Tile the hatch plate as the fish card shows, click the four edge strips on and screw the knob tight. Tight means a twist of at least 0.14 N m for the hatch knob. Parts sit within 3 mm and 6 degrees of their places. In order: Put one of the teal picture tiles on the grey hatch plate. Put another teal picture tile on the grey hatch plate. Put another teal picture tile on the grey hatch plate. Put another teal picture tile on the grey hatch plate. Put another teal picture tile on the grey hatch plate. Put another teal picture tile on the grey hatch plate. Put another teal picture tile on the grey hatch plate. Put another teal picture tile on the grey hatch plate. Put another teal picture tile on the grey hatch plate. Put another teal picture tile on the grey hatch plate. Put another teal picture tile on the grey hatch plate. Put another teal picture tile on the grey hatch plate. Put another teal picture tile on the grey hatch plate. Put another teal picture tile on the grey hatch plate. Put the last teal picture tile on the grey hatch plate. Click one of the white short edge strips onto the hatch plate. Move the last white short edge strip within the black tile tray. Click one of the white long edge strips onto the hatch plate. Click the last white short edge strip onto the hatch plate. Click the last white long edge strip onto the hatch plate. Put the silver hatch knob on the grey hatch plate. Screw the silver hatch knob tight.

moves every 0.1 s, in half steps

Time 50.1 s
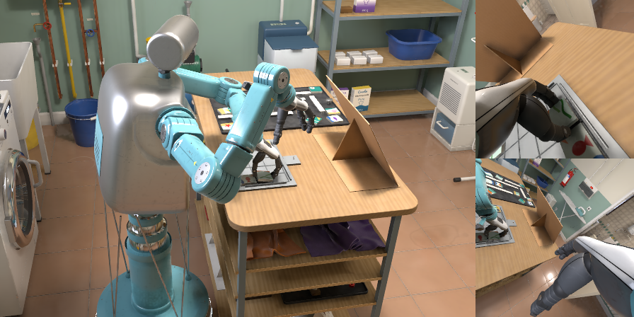C531 R537672571500600500575500566096t515488623i521606624m504606625e488675517 L526755649486599497403486479050t515486624i523421626m507421625e492706717

L500502500
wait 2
L500502500t500494500i500503500m500502500
Lt500499500i500501500m500501500
L500502500t500501500i500499500m500499500
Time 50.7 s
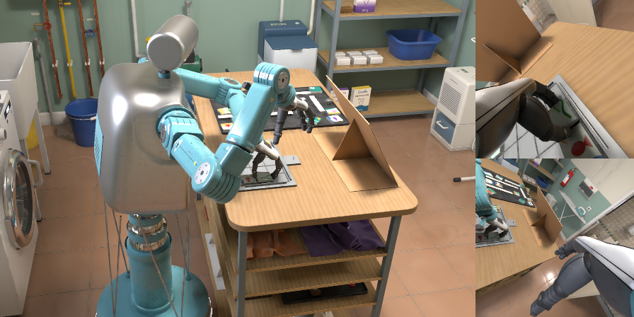C531 R537672571500600500575500566096t515488623i521606624m504606625e488675517 L526755649486599497403486479051t515487625i524421626m507421625e492707717

Lt500502500i500498500m500498500
L500498500t500502500i500497500m500497500
L500492500t500503500i500497500m500497500
L500484500t500504500i500494500m500495500
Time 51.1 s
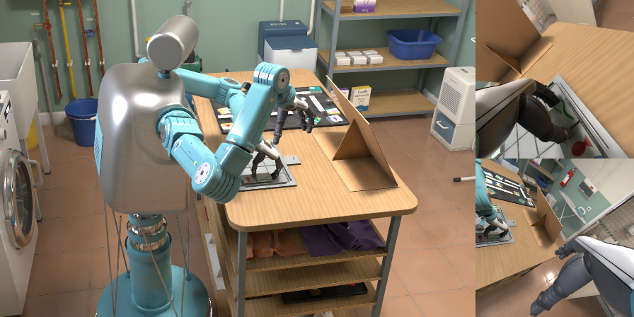C531 R537672571500600500575500566096t515488623i521606624m504606625e488675517 L526755649486599497403486479057t515490625i524418626m507418625e492706717

L501480504500498500500
L502476526500492500500
L506476555500484500500
L509480588500476497500
